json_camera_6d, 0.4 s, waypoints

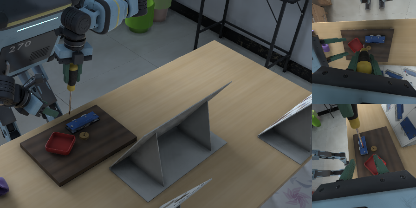R -356 16 1436, 44 28 85, 70 49 -52, 55. L -281 -87 1442, -17 82 55, 85 -17 51, 29. Base. Camera 1895, 8 -77 -63
{"right": {"position": [-0.356, 0.016, 1.436], "rotation": [0.563, -0.826, -0.025, 0.698, 0.492, -0.521], "gripper": 0.055}, "left": {"position": [-0.281, -0.087, 1.442], "rotation": [-0.504, -0.550, 0.665, 0.847, -0.165, 0.505], "gripper": 0.029}, "base": [0.000, 0.000, 0.000]}

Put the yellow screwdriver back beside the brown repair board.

{"right": {"position": [-0.301, -0.059, 1.430], "rotation": [0.564, -0.826, -0.024, 0.698, 0.492, -0.520], "gripper": 0.055}, "left": {"position": [-0.246, -0.094, 1.475], "rotation": [-0.607, -0.480, 0.633, 0.657, 0.145, 0.740], "gripper": 0.000}, "base": [0.000, 0.000, 0.000]}
